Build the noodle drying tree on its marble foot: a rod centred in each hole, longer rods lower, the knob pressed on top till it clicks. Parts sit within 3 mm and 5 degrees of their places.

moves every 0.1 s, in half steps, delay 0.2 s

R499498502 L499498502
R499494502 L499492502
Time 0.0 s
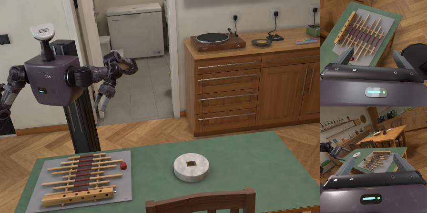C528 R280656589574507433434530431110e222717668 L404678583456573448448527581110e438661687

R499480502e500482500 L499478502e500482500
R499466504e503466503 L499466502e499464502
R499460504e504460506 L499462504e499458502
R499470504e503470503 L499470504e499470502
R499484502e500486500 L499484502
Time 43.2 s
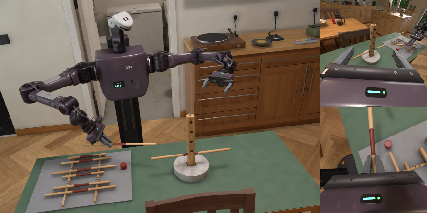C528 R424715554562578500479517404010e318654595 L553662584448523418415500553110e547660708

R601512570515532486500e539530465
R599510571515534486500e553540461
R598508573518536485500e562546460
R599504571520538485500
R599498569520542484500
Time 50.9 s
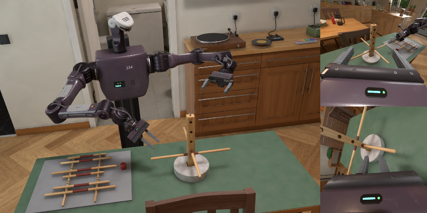C528 R476704533575559471435559453026e355673574 L553662584448523418415500553110e547660708

R382510456478462514500
R381510458479460512500
R381510458479460512500
R381512458478462514500
R381510458478462514500
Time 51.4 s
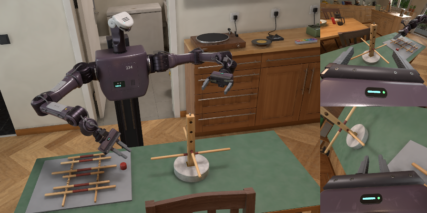C528 R444707521575565487452540422026e336665580 L553662584448523418415500553110e547660708

R379510457478460514500
R381512458478460514500
R382512456478462514500
R385514459480462515500
R389518461481464513500
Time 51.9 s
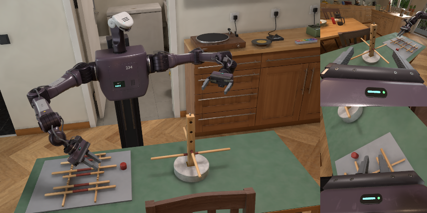C528 R411711509569572499481517403026e334655580 L553662584448523418415500553110e547660708

R397524461482470511500e580462463
R408532465484476509500e574474468
R427536471489484509500e553494480
R449536483494490506500e531512489
R471528492e516516495
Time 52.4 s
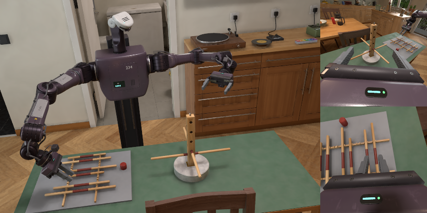C528 R383717498561579506508501400026e349645572 L553662584448523418415500553110e547660709

R487514500e508510496
R497504503e505506497
Re504504499
hold
R501508503
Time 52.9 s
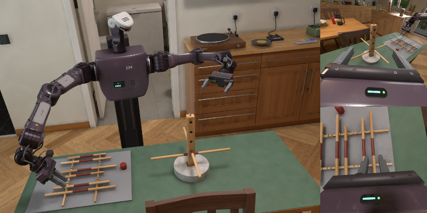C528 R378722496560580506511500401026e353647570 L553662584448523418415500553110e547660709

R507524504e500512500
R511540506e496518501
R511554506
R509556505
R505544504
